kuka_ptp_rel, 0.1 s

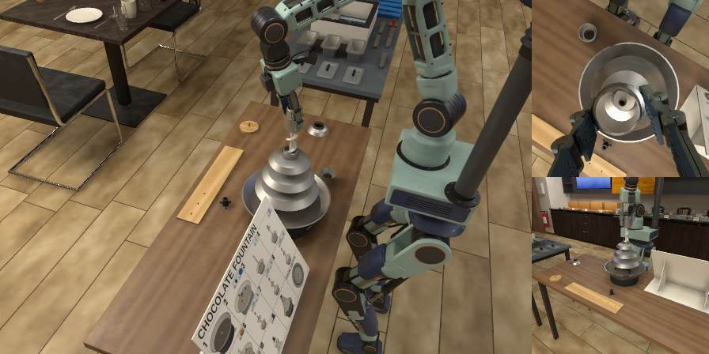R joints 20 23 56 98 -22 87 -5, 394 125 1111, -21 -21 -95, -72 69 1, 48. Torso joints 374. Base. Camera 166 1033 1777, 22 -69 -69, -94 -34 4

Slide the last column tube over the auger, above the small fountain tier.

PTP_REL {A1 -0.34, A2 0.58, A3 -0.49, A4 1.16, A5 -0.47, A6 -1.53, A7 0.52}
GRIP(38.4)
